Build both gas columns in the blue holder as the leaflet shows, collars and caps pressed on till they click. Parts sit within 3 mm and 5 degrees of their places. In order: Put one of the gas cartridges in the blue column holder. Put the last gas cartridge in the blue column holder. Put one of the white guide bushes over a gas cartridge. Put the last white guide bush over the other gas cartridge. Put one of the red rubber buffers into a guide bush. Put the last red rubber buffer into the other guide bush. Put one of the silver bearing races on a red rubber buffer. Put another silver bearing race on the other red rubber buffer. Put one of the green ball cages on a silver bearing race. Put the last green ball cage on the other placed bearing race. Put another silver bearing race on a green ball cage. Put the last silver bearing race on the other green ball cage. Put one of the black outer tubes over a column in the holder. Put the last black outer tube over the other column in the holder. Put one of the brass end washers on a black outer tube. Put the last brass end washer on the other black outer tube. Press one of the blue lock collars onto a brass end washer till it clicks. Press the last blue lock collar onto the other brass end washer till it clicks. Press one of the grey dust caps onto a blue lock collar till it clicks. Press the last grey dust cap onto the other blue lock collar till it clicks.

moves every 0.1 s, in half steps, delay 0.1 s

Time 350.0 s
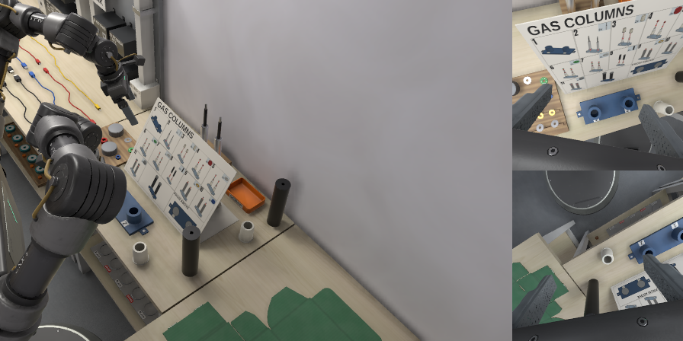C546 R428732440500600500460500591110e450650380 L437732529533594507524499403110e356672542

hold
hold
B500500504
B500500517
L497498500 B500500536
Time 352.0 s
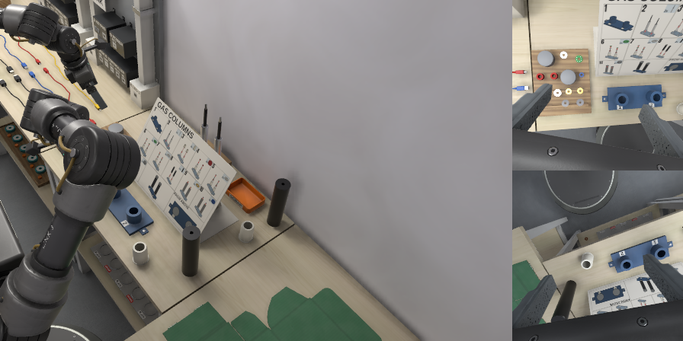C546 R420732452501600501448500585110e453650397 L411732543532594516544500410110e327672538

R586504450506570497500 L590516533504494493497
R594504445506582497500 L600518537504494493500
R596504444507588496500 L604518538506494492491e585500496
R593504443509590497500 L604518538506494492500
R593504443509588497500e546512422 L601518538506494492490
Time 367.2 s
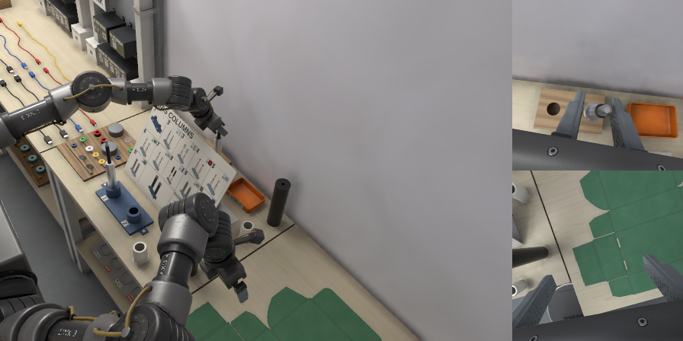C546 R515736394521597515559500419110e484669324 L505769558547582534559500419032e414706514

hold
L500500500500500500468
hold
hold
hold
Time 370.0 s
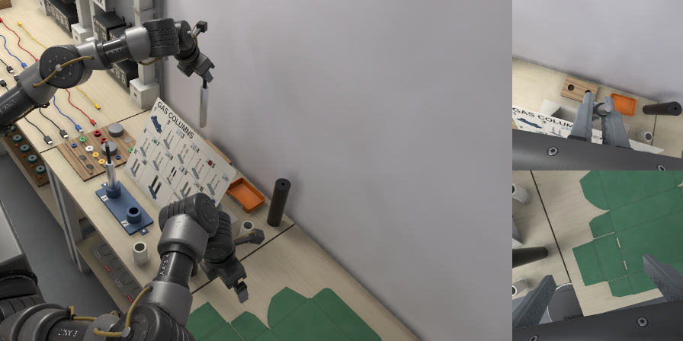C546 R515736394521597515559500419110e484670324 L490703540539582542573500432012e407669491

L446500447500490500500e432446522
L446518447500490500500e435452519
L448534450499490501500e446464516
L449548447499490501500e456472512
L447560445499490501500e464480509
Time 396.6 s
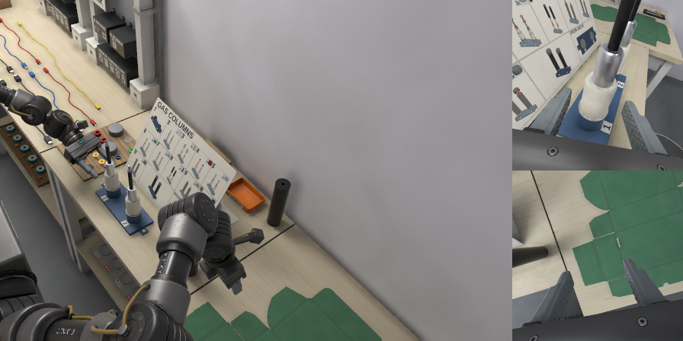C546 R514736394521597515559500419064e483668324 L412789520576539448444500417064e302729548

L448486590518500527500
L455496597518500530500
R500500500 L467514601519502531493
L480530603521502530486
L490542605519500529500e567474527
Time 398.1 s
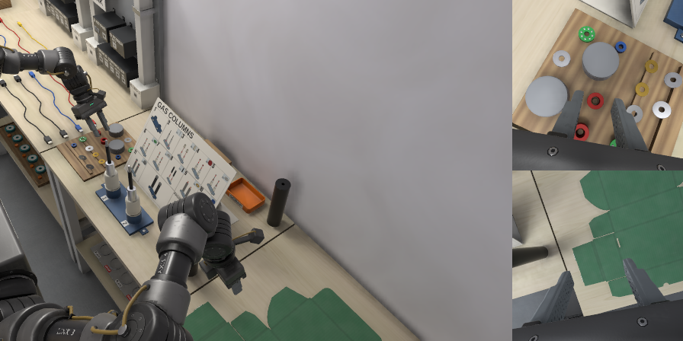C546 R514736394521597515559500419064e483669324 L397802576541586472444500417036e324719554

L501546499
L501550499
L500536500
L500520500
hold
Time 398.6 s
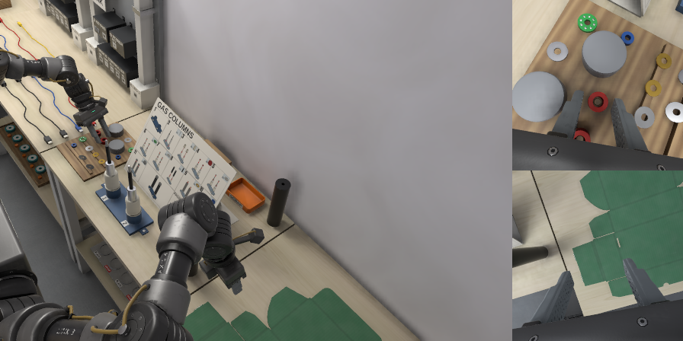C546 R514736394521597515559500419064e483669324 L397811576541587472444500417036e326723555

hold
L499500499500500500497
L500500500500500500496
hold
L500500500500500500497
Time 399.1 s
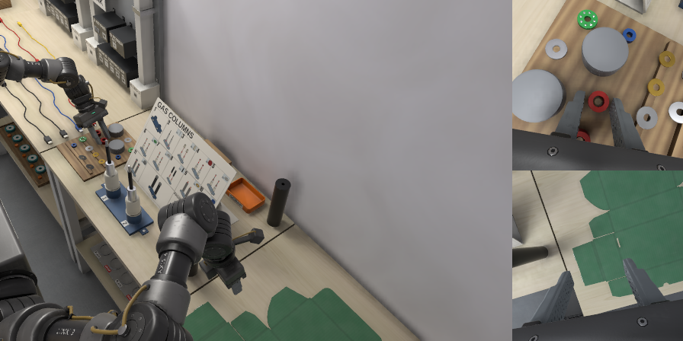C546 R514736394521597515559500419064e483669324 L397812576541587472444500417032e326723555

hold
L499500499500500500497
hold
L500498500500500500497
hold
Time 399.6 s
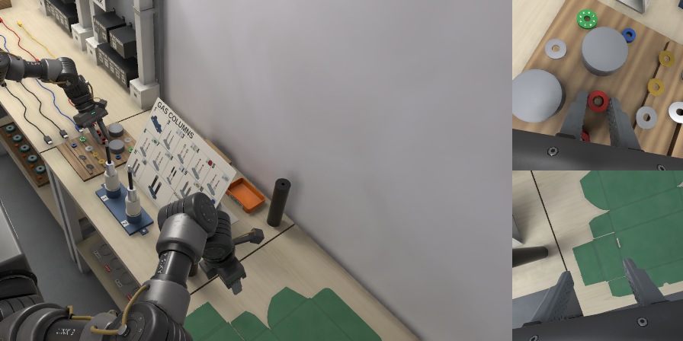C546 R514736394521597515559500419064e483669324 L397812576541587472444500417024e326723555

hold
hold
L500500500500500500497
L500500500500500500496
L500500500500500500509
hold
L500500500500500500497
L500500500500500500496
L500500500500500500509
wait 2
L499484499
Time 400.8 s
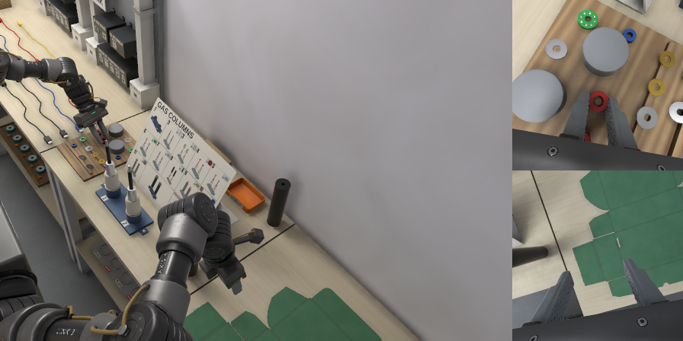C546 R514736394521597515559500419064e483669324 L397812576541587472444500417022e326723555

L500466494
L509444475
L518432455
L522420440
L525416434
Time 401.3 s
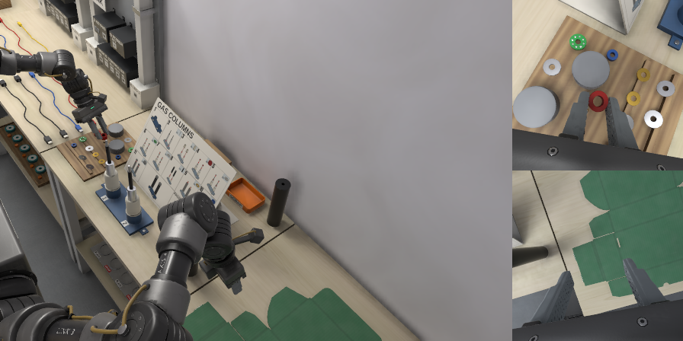C546 R514736394521597515559500419064e483669324 L399800570542587472444500417022e322719554

L525414434
L524416435e489468494
L522416434e492466494
L524416432e500466494
L524416432
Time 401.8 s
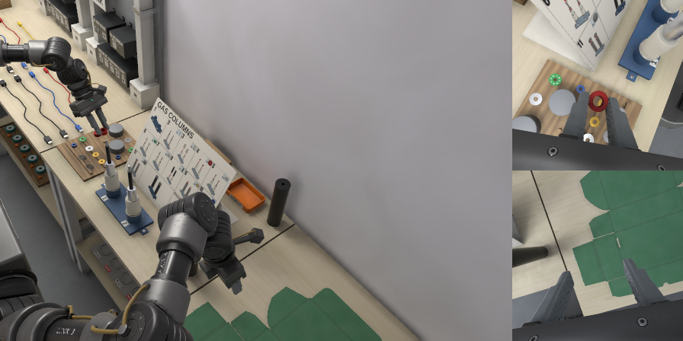C546 R514736394521597515559500419064e483668324 L405777552542587472444501417022e317712552

L525416434
L525416434
L527414433
L525416434
L525420431
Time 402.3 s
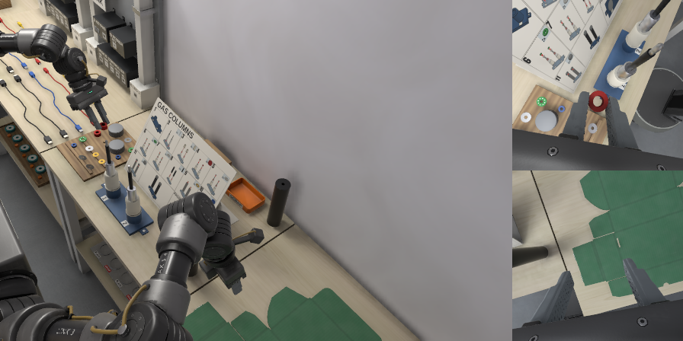C546 R514736394521597515559500419064e483669324 L411755535541587472444500417022e320703551

L528442423e528456492
L530466418
L525494431
L518512449
L509514475
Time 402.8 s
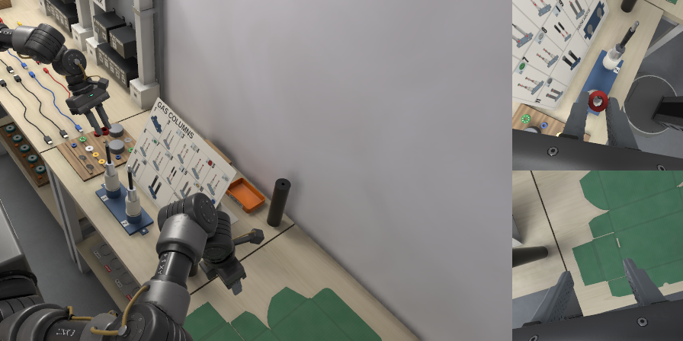C546 R514736394521597515559500419064e483668324 L418746516541587472444500417022e328693549

L503506492
hold
hold
L500502500497500503500
L499506501494500506500
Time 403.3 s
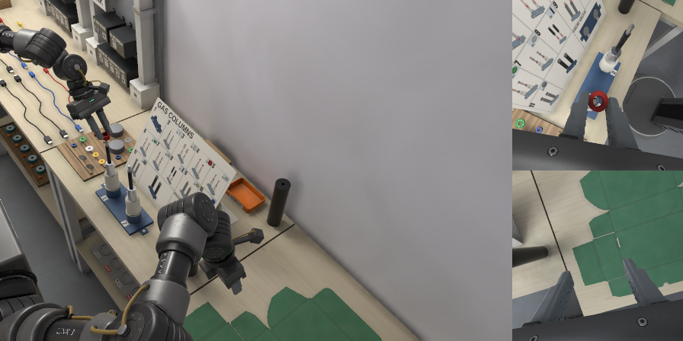C546 R514736394521597515559500419064e483669324 L419747514541587472444500417022e329694550

L499518501
L499526501
L500528500
L500526500
L500520500
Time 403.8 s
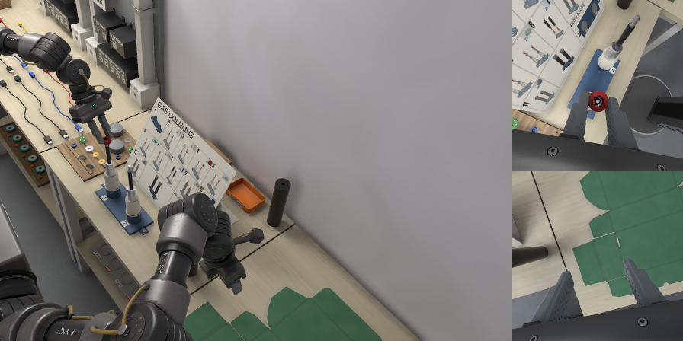C546 R514736394521597515559500419064e483669324 L418752514539587469444496417023e330696550

L500514500
L500510500
L500508500500500500509
hold
L500502500
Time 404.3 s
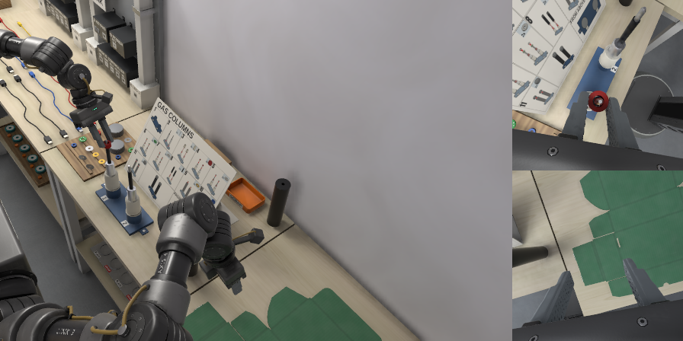C546 R514736394521597515559500419064e483669324 L419756514539587470444496417023e331698551

hold
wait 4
L499522499
L500548500
L499566501e501524507
L499568501500500500509
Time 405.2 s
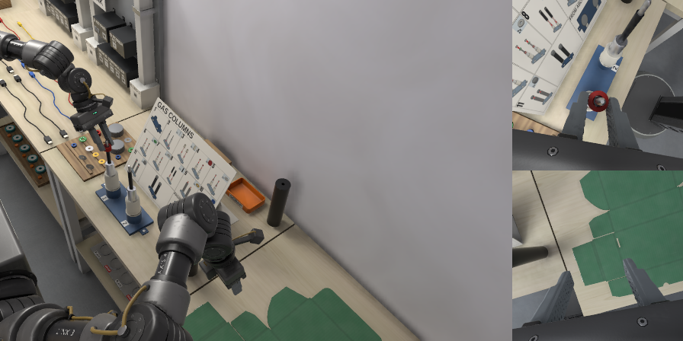C546 R514736394521597515559500419064e483669324 L419760514539587470444496417024e331700552

L500560500
L500546500
L500524500
hold
hold
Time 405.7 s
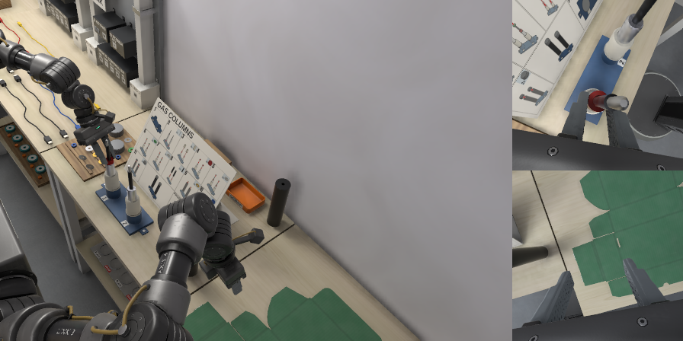C546 R514736394521597515559500419064e483668324 L419774514539587469444496418024e332706553

hold
hold
L500500500500500500513
hold
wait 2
L494488503
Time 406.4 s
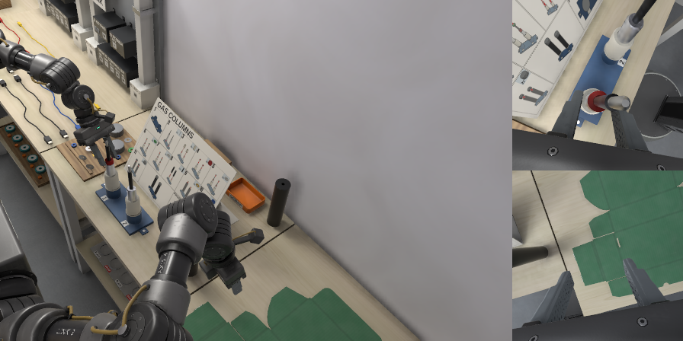C546 R514736394521597515559500419064e483668324 L419774514539587470444497417037e332706553

L484468510
L474466531500492500500
L467488557500480500500
L463516577500470500500
L465536587501464499500
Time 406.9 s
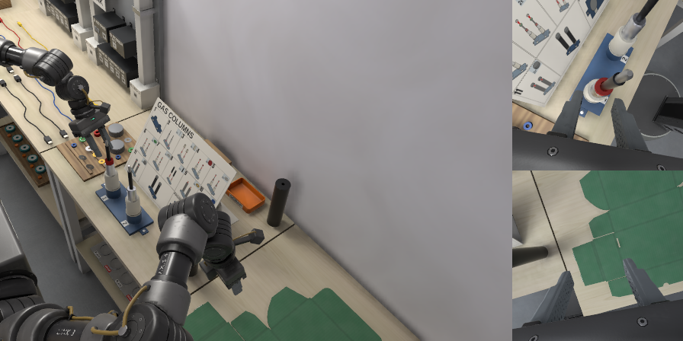C546 R514736394521597515559500419064e483668324 L414769521541587472449496414037e324706552

L466546589501460499500
L466548589503460500500
L465548587503460500500e456524489
L465548590503460500500
L465546590503460500500
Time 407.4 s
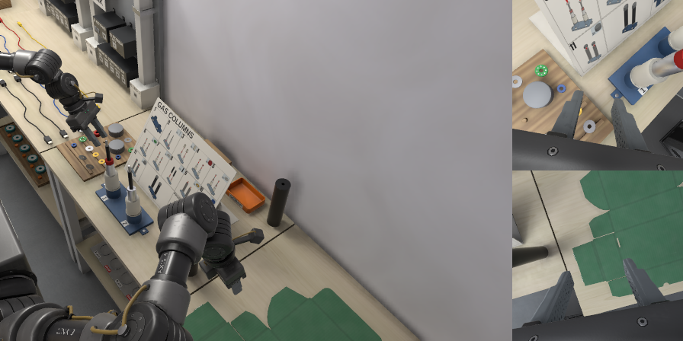C546 R514736394521597515559500419064e483669324 L405780544548587489481497402037e310715551

L465548590503460500500
L463548591503460500500
L463546589501460499500
L463546589503460500500
L465546587503460500500
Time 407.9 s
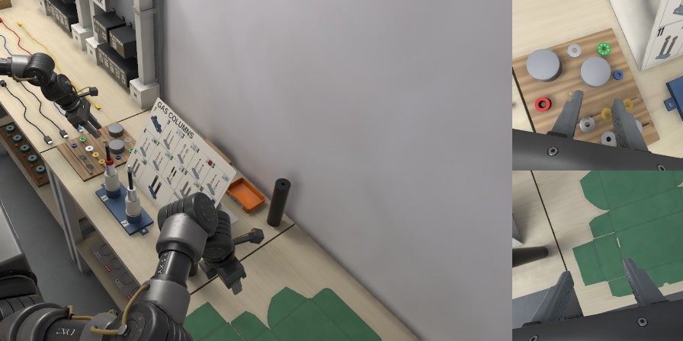C546 R514736394521597515559500419064e483669324 L396792567549587507517499401037e303721549

L468540576503466500500
L474532559503474500500
L484518538501482499500
L494508517
L500502503500498500500
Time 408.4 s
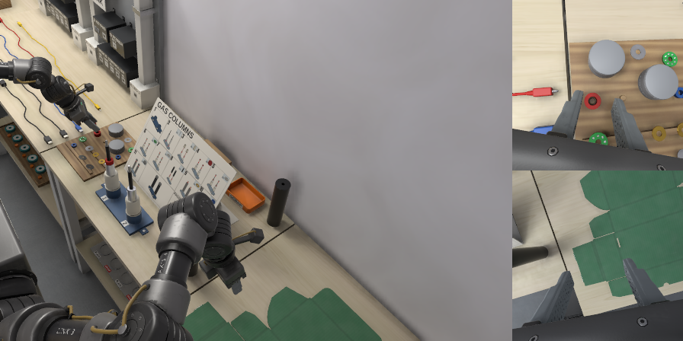C546 R514736394521597515559500419064e483669324 L389802585545587521543500410037e302724549

hold
hold
L500498500
L500502500
L499522499
L500544497e508504503
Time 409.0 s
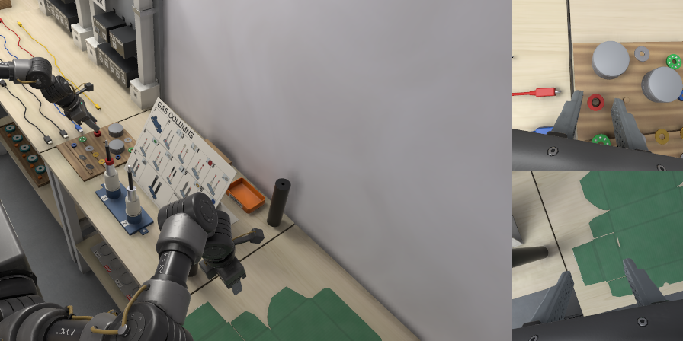C546 R514736394521597515559500419064e483669324 L389802586545586522544500410037e302724549

L500546497e511504506
L500536500
L500520500
hold
hold
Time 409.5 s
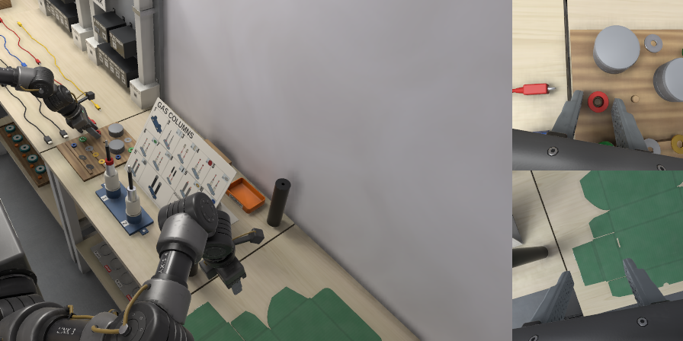C546 R514736394521597515559500419064e483668324 L389812585545587522544500410037e305725550

L499500499500500500497
L500500500500500500496
hold
hold
L500500500500500500497
hold
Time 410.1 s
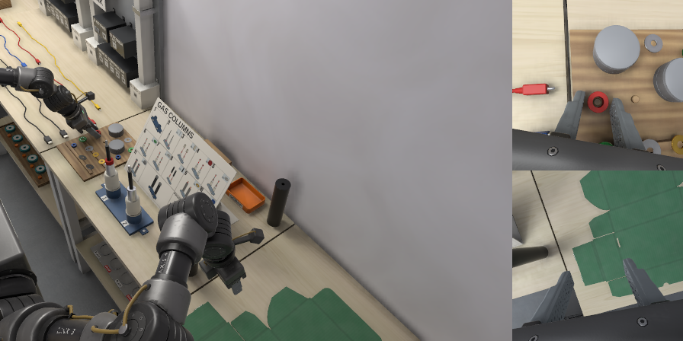C546 R514736394521597515559500419064e483668324 L389812585545587522544500410033e305725550

L499500499500500500497
hold
L500498500500500500497
hold
L500500500500500500497
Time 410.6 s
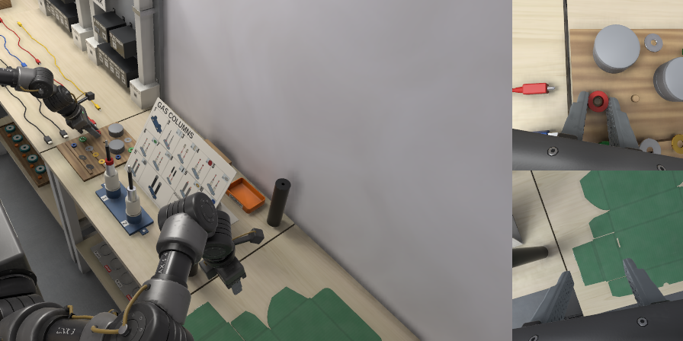C546 R514736394521597515559500419064e483668324 L389812585545587522544500410024e305725549

hold
hold
L500500500500500500496
L500500500500500500509
hold
L500500500500500500497
L500500500500500500509
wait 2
L500484500
L501466496
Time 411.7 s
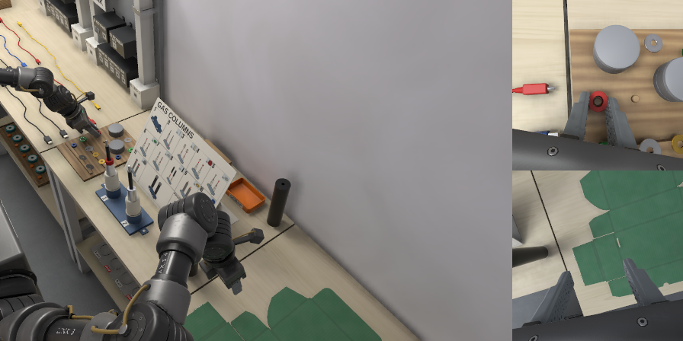C546 R514736394521597515559500419064e483668324 L389812585545587522543500410022e305725549

L513446476500494500500
L526434455500488500500
L535422441500484500500
L538418436500484500500
L541418433500484503500e539460512
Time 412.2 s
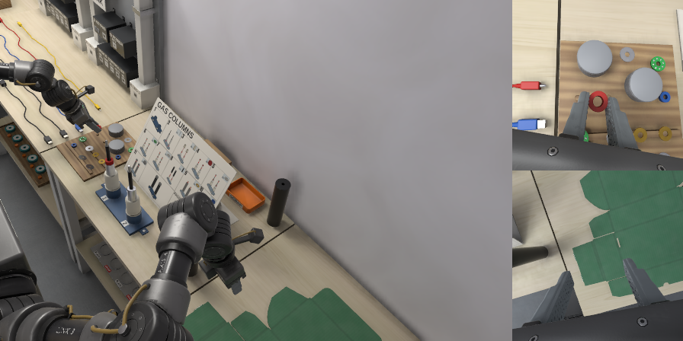C546 R514736394521597515559500419064e483668324 L393798578544586525550500413022e304722549

L539420431500484503500e552448514
L541424430499482501500
L542428426499482501500
L545432420500484500500e589422506
L548436417500484500500e603396492
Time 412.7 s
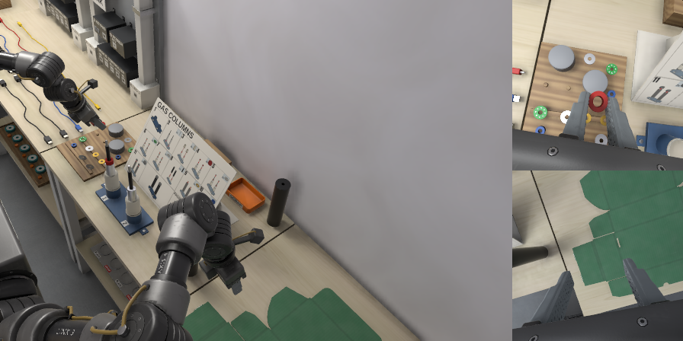C546 R514736394521597515559500419064e483669324 L403777560539586531562500422022e317710552

L547442416499482501500e609376475
L547444416499482501500e612376458
L545444414500484500500e610388447
L545446414500484500500e607388430
L547446416499484501500e600398420
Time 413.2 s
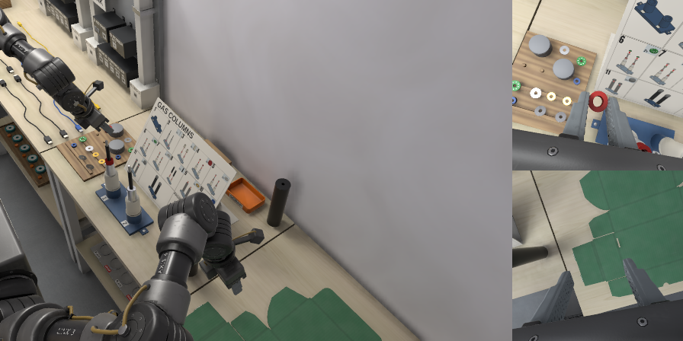C546 R514736394521597515559500419064e483668324 L414762538534586537574500432022e344681544

L547446416499484501500e590414415
L545448414499484501500e578420405
L545450414500482500500e570422394
L548456412500482500500e570438394
L551468409500482500500e572458402
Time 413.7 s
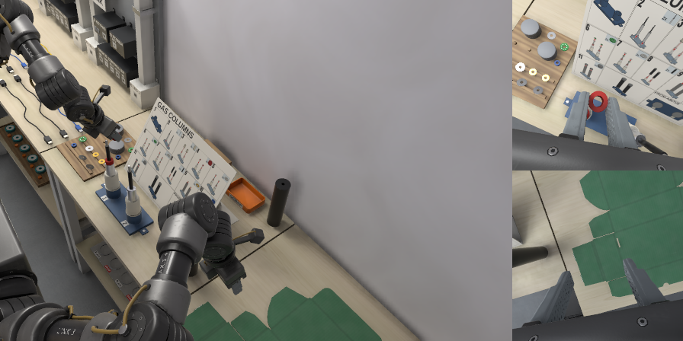C546 R514736394521597515559500419064e483668324 L426748516528586542583500444022e367657520

L552488407499484499500e578478408
L548504414499484499500e578492416
L538514430500488500500e568502432
L528516448500492500500e550508451
L513512473
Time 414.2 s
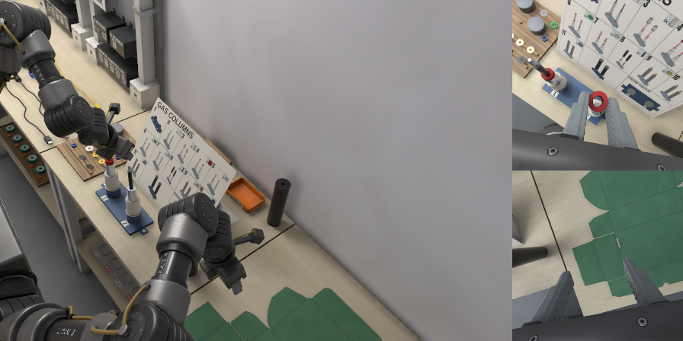C546 R515736394521597515559500419064e483668324 L438745493521586546590500457022e386652496

L504504493499498499500
hold
hold
L500514500
L500528500
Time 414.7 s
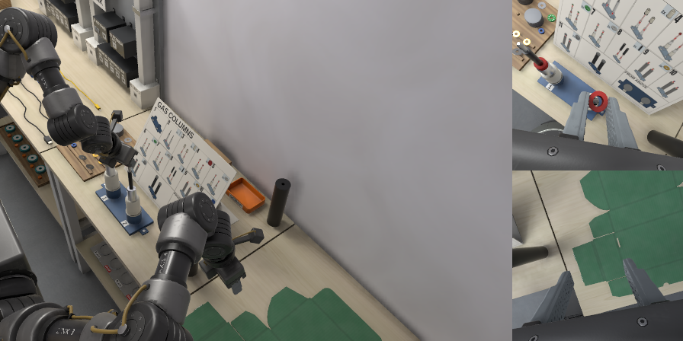C546 R514736394521597515559500419064e483668324 L440747490521586546591500459022e389653493

L501532501
L500528503
L499520501
L497514500
L500510500500500500509
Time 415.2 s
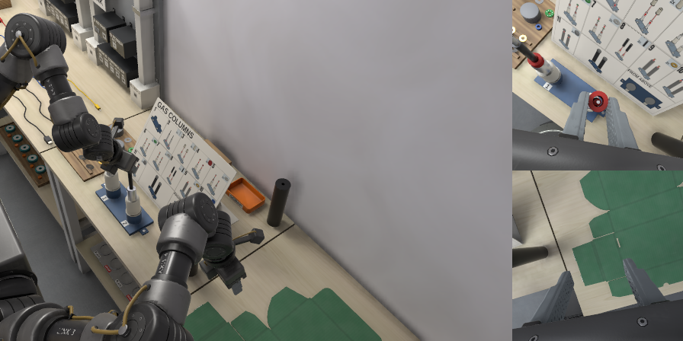C546 R514736394521597515559500419064e483668324 L440754490521586546591500459023e393656494

L500508500
L500506500
hold
hold
L500498500500500500509
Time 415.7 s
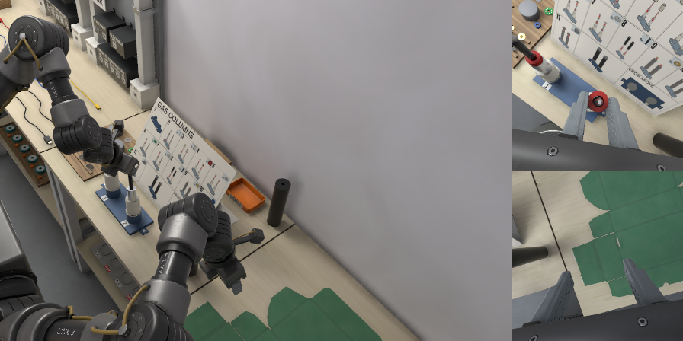C546 R514736394521597515559500419064e483668324 L440756490521586546591500459023e395658494

hold
L500500500
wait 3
L500492500
L500486500
hold
hold
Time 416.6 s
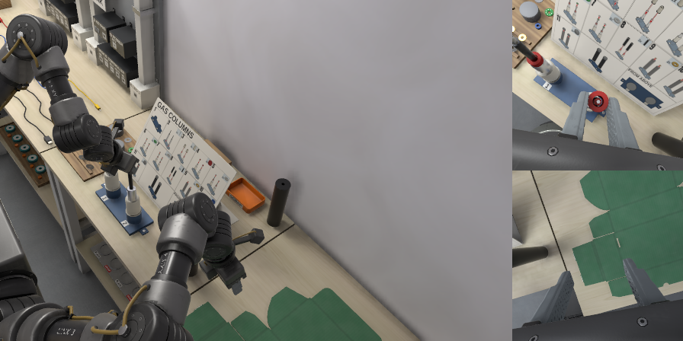C546 R514736394521597515559500419064e483668324 L440754490521586546591500459024e394657494

hold
L499502501
L497506500
L499510499
L500512500
L500508500
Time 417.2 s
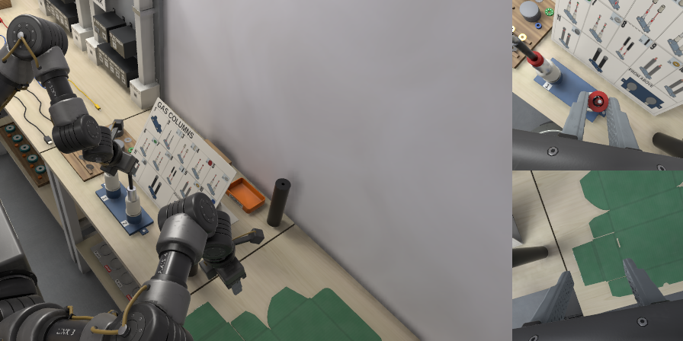C546 R514736394521597515559500419064e483668324 L440755490521586546591500459024e394657494

hold
hold
hold
L500522500
L500548500e528526498
